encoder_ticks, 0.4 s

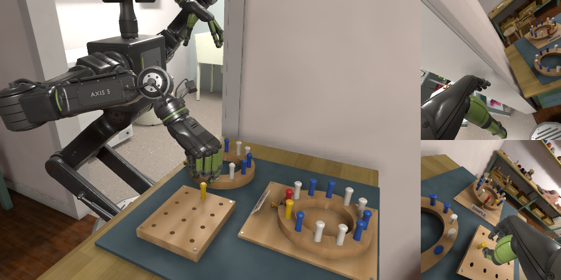R joints -24 88 34 109 71 -70 35, 440 -482 91, -1 0 -100, 96 -26 -1, 11, tips 15 28 124, 15 66 125, 7 43 74, -10 40 66, -22 39 60. L joints 140 19 -79 114 107 -98 98, 295 -5 309, 0 0 -100, -100 0 0, 96, tips 15 12 123, 21 -106 124, 4 -106 125, -13 -107 122, -28 -104 102. Torso joints 282. Camera 599 -1012 441, -24 87 -43, 96 26 0
1780,3051,2434,3283,2860,1255,2446,11,15,28,124,15,66,125,7,43,74,-10,40,66,-22,39,60,3641,2260,1144,3344,3271,933,3160,96,15,12,123,21,-106,124,4,-106,125,-13,-107,122,-28,-104,102,282

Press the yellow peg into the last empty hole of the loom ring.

1774,3046,2426,3289,2847,1264,2455,11,16,28,124,15,65,125,7,43,74,-10,41,66,-21,39,60,3641,2260,1143,3344,3271,933,3160,96,15,12,123,21,-106,124,4,-106,125,-13,-107,122,-28,-104,102,282
